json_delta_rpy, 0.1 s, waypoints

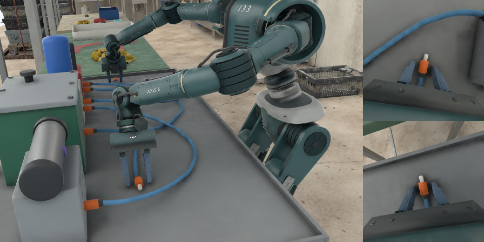R 484 -618 15, -1 -44 -90, -100 3 0, 42. L 504 320 15, 0 43 -90, 100 0 0, 42. Base. Camera 579 1173 518, -20 -90 -38, -97 24 -4

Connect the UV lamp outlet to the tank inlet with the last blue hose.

{"right": {"position": {"x": 0.6, "y": 0.2, "z": 0.1}, "rotation": {"roll": 0.1, "pitch": 0.4, "yaw": 0.8}, "grip": 0.00}, "left": {"position": {"x": 0.0, "y": 0.1, "z": 0.0}, "grip": 0.02}, "base": {"forward": 0.5, "left": 0.0, "turn_left": 0.0}}
